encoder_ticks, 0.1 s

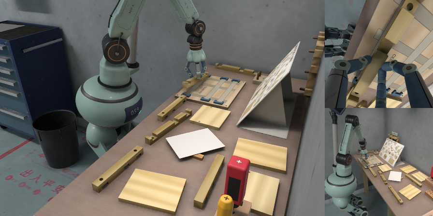R joints -44 14 128 -17 30 57, 268 258 68, 7 1 -100, 100 1 7, 17, tips 0 -24 147, 5 12 141, -6 11 141. Torso joints 260. Base. Camera 769 -968 620, -44 76 -48, 87 49 -2
1551,2205,3504,1859,2386,2697,17,0,-24,147,5,12,141,-6,11,141,260,0,0,2048

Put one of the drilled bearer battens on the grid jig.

1549,2223,3502,1855,2369,2705,3,0,2,134,-7,-4,130,6,-4,130,260,0,0,2048
